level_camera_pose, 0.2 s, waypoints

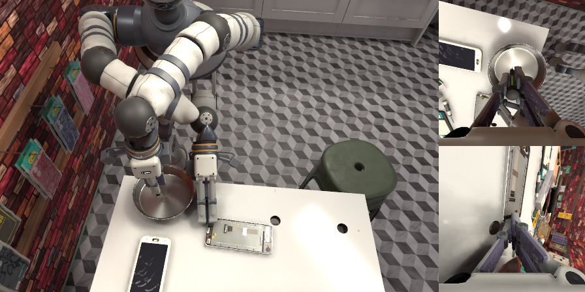R -15 722 314, 5 55 -83, 3 -83 -55, 0. L -134 647 358, 0 100 0, -13 1 99, 10. Camera 745, 2 81 59, 100 -2 0
R496680329505555417503417445000 L466662339500600500487501599010

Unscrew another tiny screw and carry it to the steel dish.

R496681329505556417504417444000 L466660339500600500486500599000
